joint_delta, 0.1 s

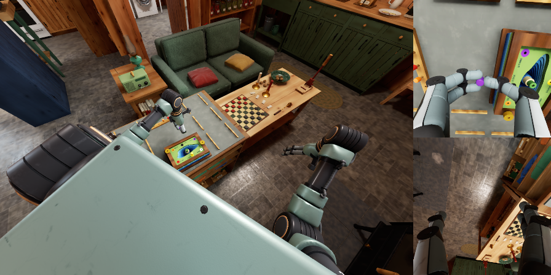R joints 22 -8 98 -8 -111 -91, 544 -195 177, 16 0 -99, 0 100 0, 126, tips 0 -75 146, 12 74 147, -12 74 147. L joints 2 36 99 37 -99 72, 426 415 94, 0 0 -100, -41 -91 0, 1, tips 0 10 129, 12 -8 130, -12 -9 130. Torso joints 780. Base. Head 32 58. Camera 112 38 757, 45 28 -85, 53 -85 0

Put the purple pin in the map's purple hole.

Rt500500500i500500500m500500500 L512407538413445505499t500498499i500501499m500503498 B500500500
